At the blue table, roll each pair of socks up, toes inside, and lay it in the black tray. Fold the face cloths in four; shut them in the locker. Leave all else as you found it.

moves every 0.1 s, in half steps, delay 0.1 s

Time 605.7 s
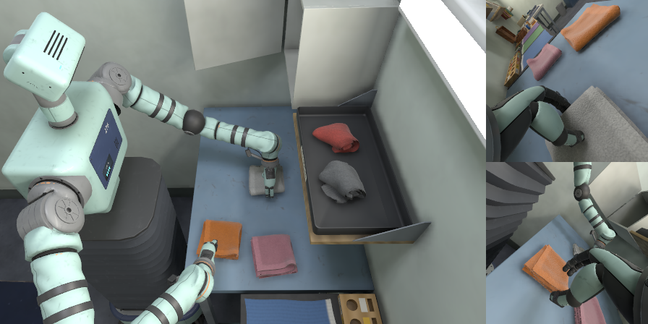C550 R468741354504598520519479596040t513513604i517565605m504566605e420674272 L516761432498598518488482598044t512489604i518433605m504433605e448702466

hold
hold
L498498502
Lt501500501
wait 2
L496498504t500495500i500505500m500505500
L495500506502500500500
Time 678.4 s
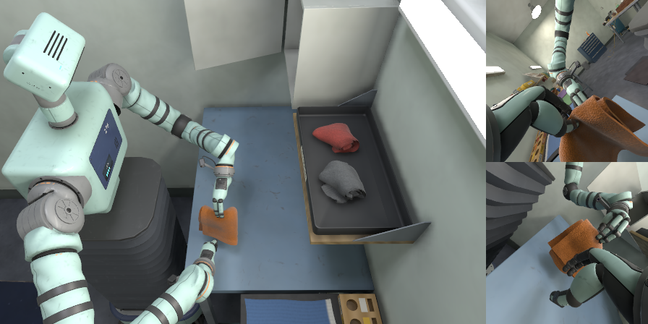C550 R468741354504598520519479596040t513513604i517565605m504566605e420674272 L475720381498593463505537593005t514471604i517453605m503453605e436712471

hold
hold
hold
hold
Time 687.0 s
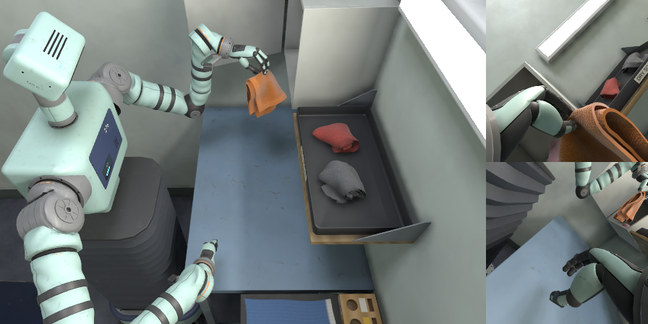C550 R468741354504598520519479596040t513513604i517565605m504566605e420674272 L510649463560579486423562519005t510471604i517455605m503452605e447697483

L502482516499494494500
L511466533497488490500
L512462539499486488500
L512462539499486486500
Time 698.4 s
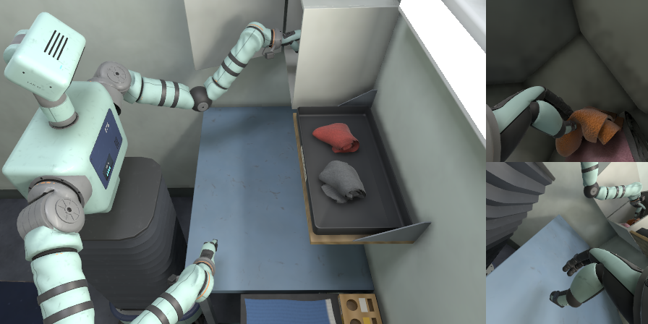C550 R468741354504598520519479596040t513513604i517565605m504566605e420674272 L553652495570571492430566474004t509471604i517455605m503453605e455688481

L495504489
L495506493504502500500
L492510495510502501500
L492510497510502501500
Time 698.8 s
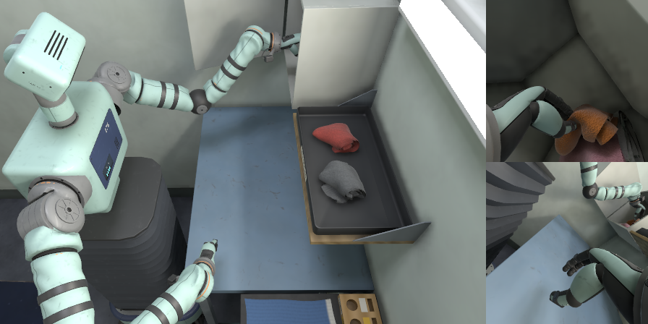C550 R468741354504598520519479596040t513513604i517565605m504566605e420674272 L552654492570571492430566474004t509471604i517455605m503453605e454690480

L494510497510502501500
L494504499
hold
hold
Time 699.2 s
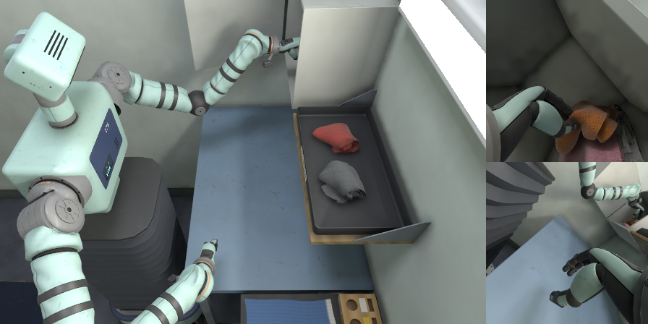C550 R468741354504598520519479596040t513513604i517565605m504566605e420674272 L551657492570572496429567479004t510471604i517455605m503453605e452692480

hold
L498502502504500500500
L496508502506500501500
L496508504508500501500
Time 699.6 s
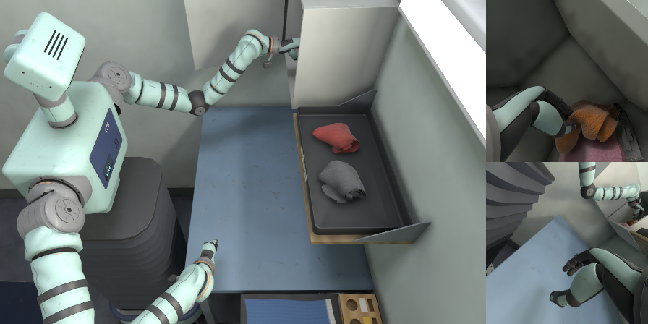C550 R468741354504598520519479596040t513513604i517565605m504566605e420674272 L551657492569572497429568481004t510471604i517455605m503453605e452692481

L496508504508500501500
L494510503506500503500
L494508501506500503500
L496504502504500500500
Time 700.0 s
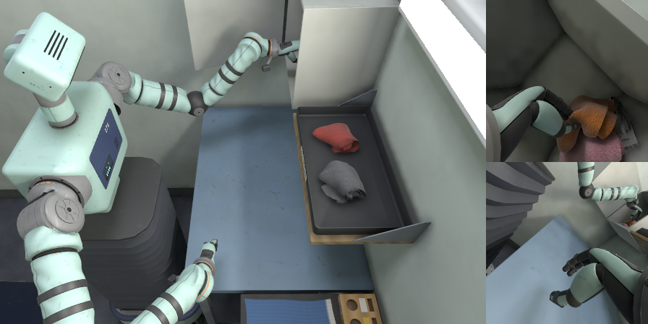C550 R468741354504598520519479596040t513513604i517565605m504566605e420674272 L550660493568573501428568484004t510471604i517455605m503453605e451694482

L498500502
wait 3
Lt504488496i500507497m501503499
L498496500t503499499i501495500m500495500
Lt503511501i501484501m500486501
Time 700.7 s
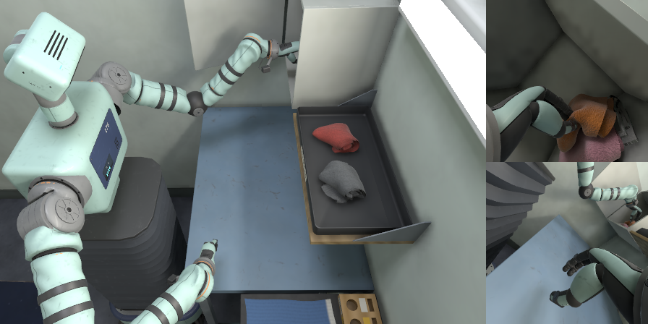C550 R468741354504598520519479596040t513513604i517565605m504566605e420674272 L550661493568573502428568485005t510471604i517455605m504453605e450694482

Lt503514500i501482500m500485500
Lt502516500i500482500m500487500
Lt500508500i500492500m500494500
Lt500503500
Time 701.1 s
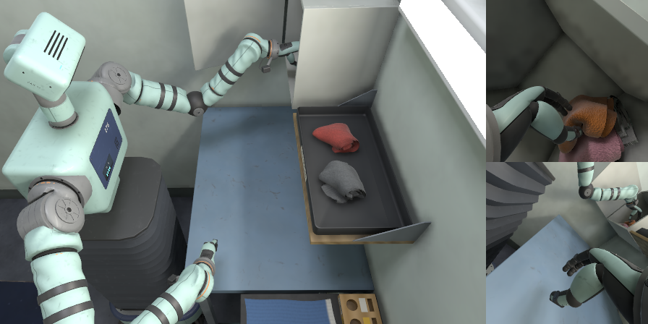C550 R468741354504598520519479596040t513513604i517565605m504566605e420674272 L550661493568573502428568485036t513485604i518436605m503437605e450694482

Li500501500
L496494502
hold
L494492499
L492492499
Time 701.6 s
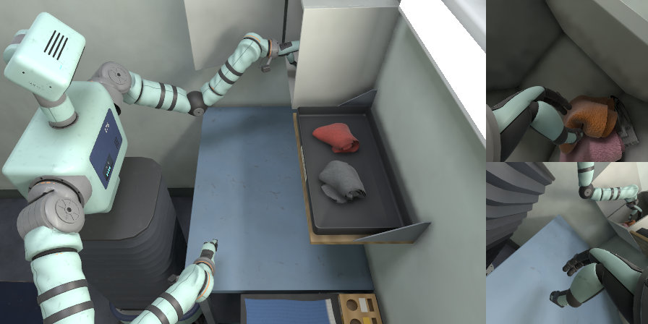C550 R468741354504598520519479596040t513513604i517565605m504566605e420674272 L550660493568573502428568485038t513486604i518436605m503436605e450694482

L492492501
L490492501
L486492501
L482492500
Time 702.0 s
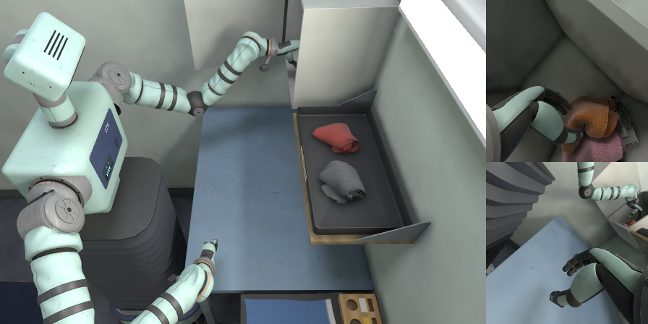C550 R468741354504598520519479596040t513513604i517565605m504566605e420674272 L549659493568573502428568485038t513486604i518436605m503436605e450694482

L478488500
L476488500
L476486500
L474486500
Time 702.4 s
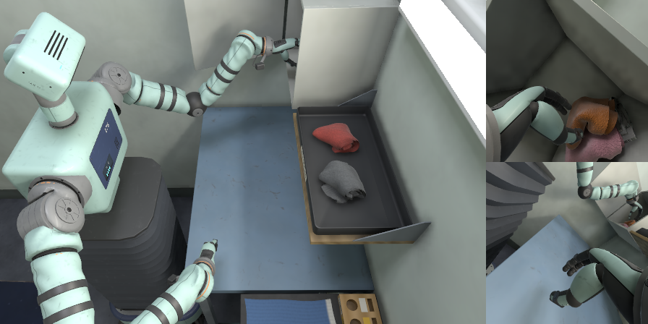C550 R468741354504598520519479596040t513513604i517565605m504566605e420674272 L545657493568573502428568485038t513486604i518436605m503436605e449695482

L474484500502500500500
L472482497506500503500
L472480497508500503500
L472480495508500503500
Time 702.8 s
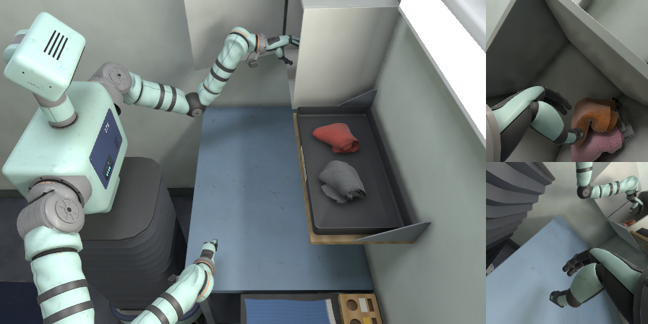C550 R468741354504598520519479596040t513513604i517565605m504566605e420674272 L539654492568573503428568486038t513486604i518436605m503436605e448696483

L472480497508500503500
L472480497506500503500
L478484498504500502500
hold
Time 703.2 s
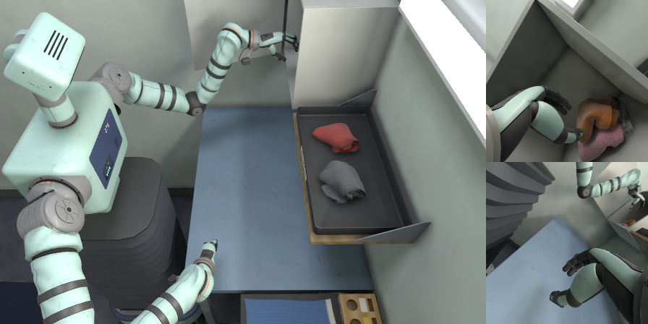C550 R468741354504598520519479596040t513513604i517565605m504566605e420674272 L533651492567574507426567490038t513486604i518436605m503436605e449695484

hold
L502496500i500499500m500499500
L516492502499500506500t500506500i500494500m500493500
L530490505499498512500t500512500i500488500m500488500
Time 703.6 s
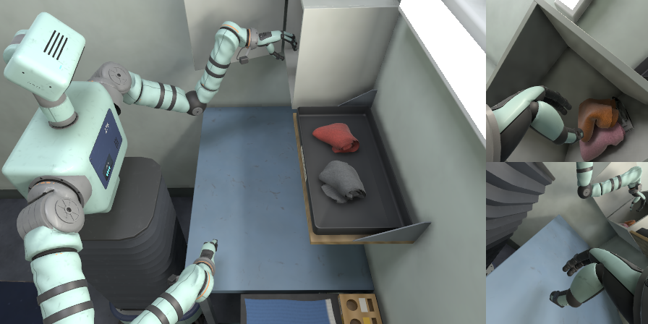C550 R468741354504598520519479596040t513513604i517565605m504566605e420674272 L533650491566575508426567491038t513486604i518436605m503436605e449695484

L536490505499498514500t500517500i500484500m500484500
L538488504499498514500t500518500i500482500m500482500
L538488506497498514500t500515499i500486499m500485500
L536488505497498514500
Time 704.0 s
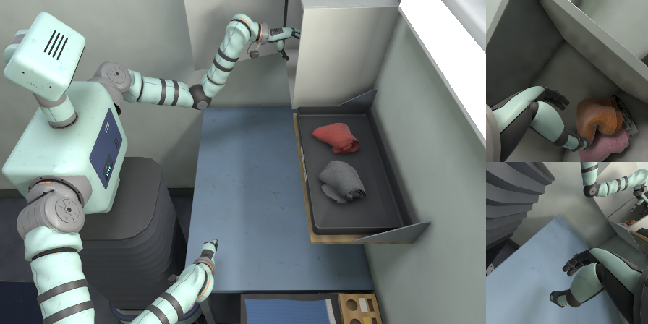C550 R468741354504598520519479596040t513513604i517565605m504566605e420674272 L541649492558581508420558489070t513502605i518419606m503420606e455686483

L536488505499496514500
L538488504499496512500
L534494503499498510500
L532500503499498508500
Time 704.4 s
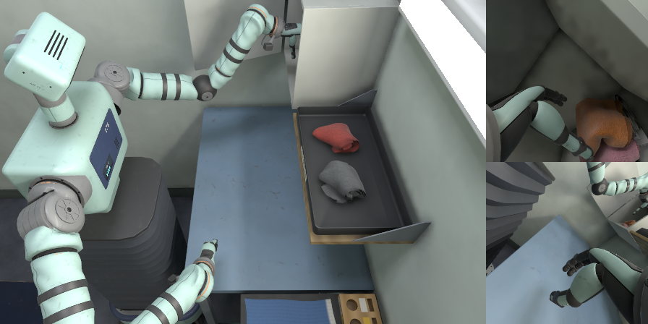C550 R468741354504598520519479596040t513513604i517565605m504566605e420674272 L549647493548587507414549486081t513510603i518411604m503410606e461675482

L530502503499498508500
L528502503499500508500
L528502505499500508500
L530500505497498508500
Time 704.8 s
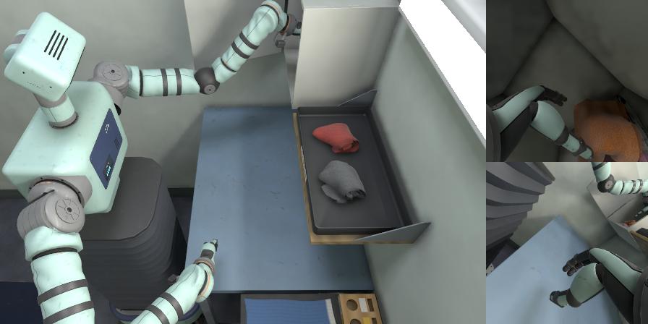C550 R468741354504598520519479596040t513513604i517565605m504566605e420674272 L556648494542591507411542485081t513510603i518411604m503410606e463667481

L530500503497498508500
L528504501499500508500
L516510502499500508500
L502516500499500506500
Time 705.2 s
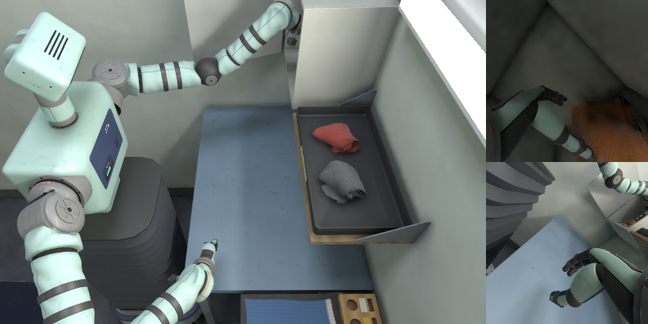C550 R468741354504598520519479596040t513513604i517565605m504566605e420674272 L564650494535593506408536484081t513510603i518411604m503410606e466657480

L498518500499500506500
L498518502497500508500
L498518502497500508500
L498520500499500508500
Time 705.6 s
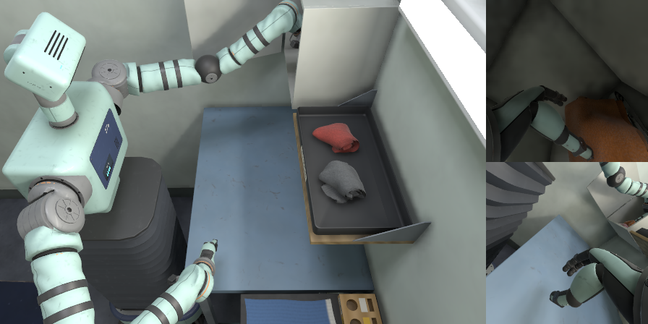C550 R468741354504598520519479596040t513513604i517565605m504566605e420674272 L564654494529595505406530484081t513510603i518411604m503410606e466655479

L496518500499500506500
L496514502500500504500
L498512502500500504500
L498512500500500504500
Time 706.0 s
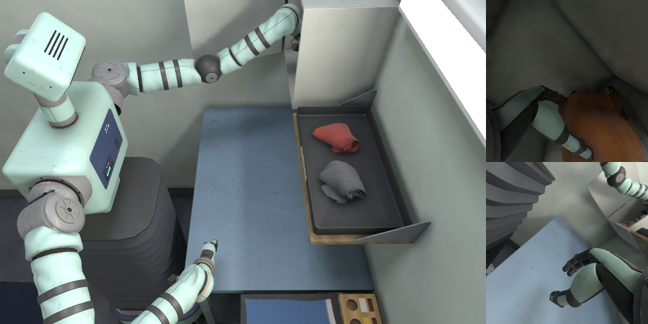C550 R468741354504598520519479596040t513513604i517565605m504566605e420674272 L564659494525597505405525484081t513510603i518411604m503410606e466655479

L496512500500500504500
L496512502
L498512502498500502500
L498512500498500504500
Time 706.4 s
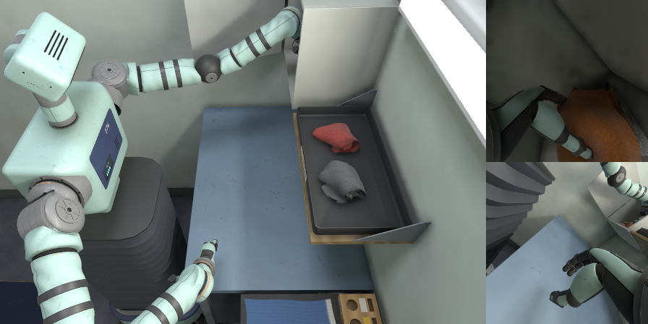C550 R468741354504598520519479596040t513513604i517565605m504566605e420674272 L564662494522597504404523484081t513510603i518411604m503410606e466655479

L496506500
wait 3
Lt500501500
hold
Lt500496501i500503501m500501500
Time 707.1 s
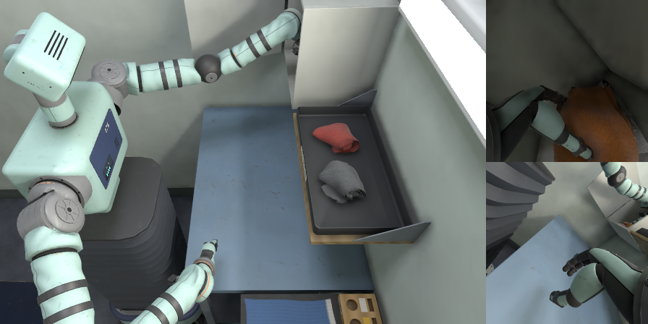C550 R468741354504598520519479596040t513513604i517565605m504566605e420674272 L564664494520598503404521483081t513511603i518411604m503410606e466654478

L496490502500500498500t500489501i500509501m500507499
L496478502501500494500t500487501i500514501m500512500
L496470500501500492500i500513500m500511500
L496466500503500492500t500492501i500511500m500512500
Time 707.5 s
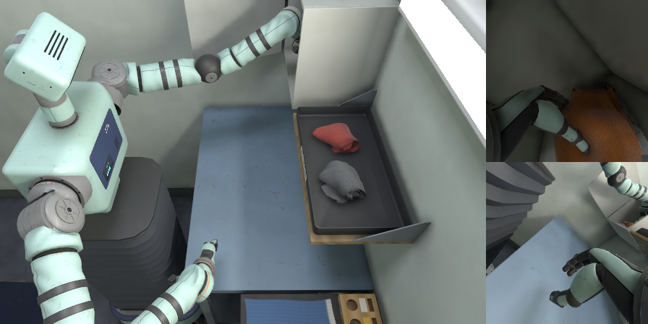C550 R468741354504598520519479596040t513513604i517565605m504566605e420674272 L564661494523597504404523483069t512502604i518422606m503419605e466654479

L494464501503500490500t500495499i500505500m500512500
L490462501501500488500t500497498i500505500m500505500
L488462499501500488500t500493499i500504500m500505500
L486462499503500486500t500497500i500505500
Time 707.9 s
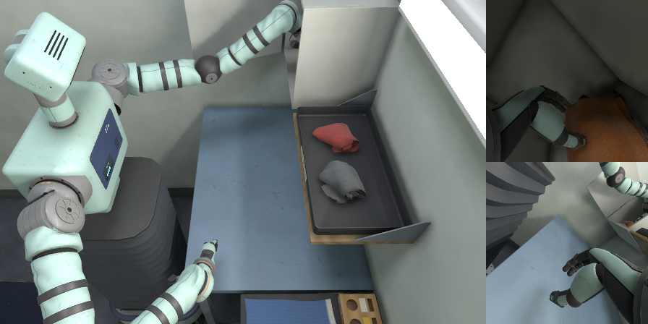C550 R468741354504598520519479596040t513513604i517565605m504566605e420674272 L564653494530595505406531484052t512494605i518430605m503430605e466655479

L476470498501500486500t501500500i500501500m500501500
L462482496501500488500t501500500
L454488498503502488500t500493500i500504500m500502500
L450490497501502488500t500497500i501500500m500501500
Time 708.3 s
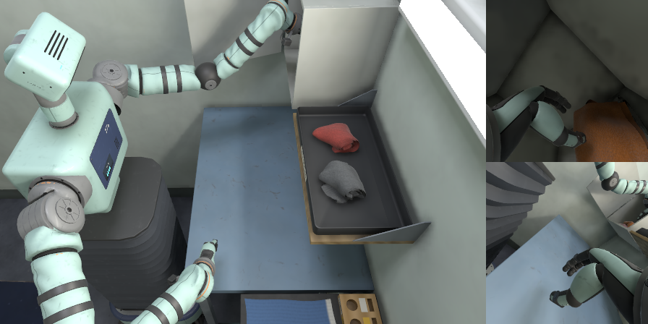C550 R468741354504598520519479596040t513513604i517565605m504566605e420674272 L558648494540592507410540485048t513492605i518432605m503431605e465663480

L450490495501502490500t500495500i500503500m500503500
L450490495501502490500t500501500i500498500m500500499
L452494495501502490500m500499500
L452498495503502490500m500499500
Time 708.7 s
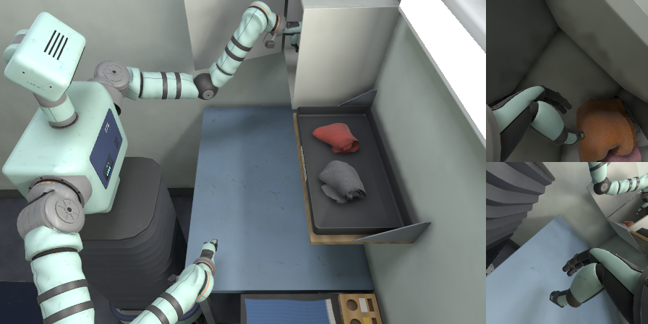C550 R468741354504598520519479596040t513513604i517565605m504566605e420674272 L548646493548587507414549486042t513488605i518434605m503433605e461674481

L452498493501502490500
L452498493501504490500
L452500493501504490500
L452500493501504492500
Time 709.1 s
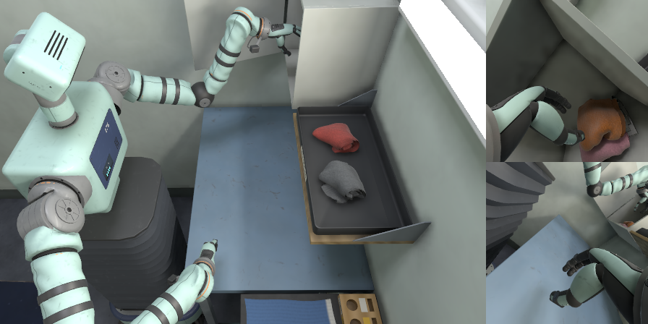C550 R468741354504598520519479596040t513513604i517565605m504566605e420674272 L538646491555583508418556489044t513489605i518433605m503432605e457683481

L466500495501502494500
L486498499
hold
hold
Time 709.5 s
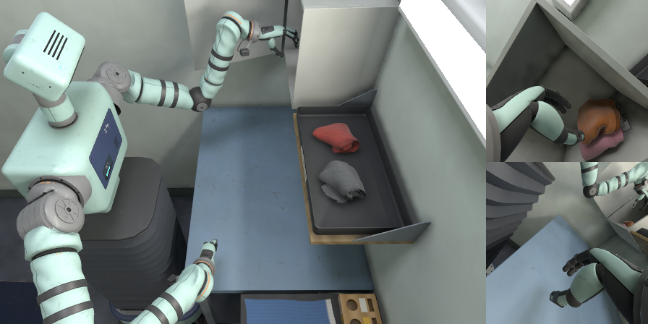C550 R468741354504598520519479596040t513513604i517565605m504566605e420674272 L532646490559581507420559490044t513489605i518433605m503432605e454689481

L513498507499498506500t500504500i500496500m500496500
L529498513499498510500t500509500i500491500m500491500
L535498513499498512500t500515500i500486500m500486500
L535500513499496510500t500514500i500487500m500487500
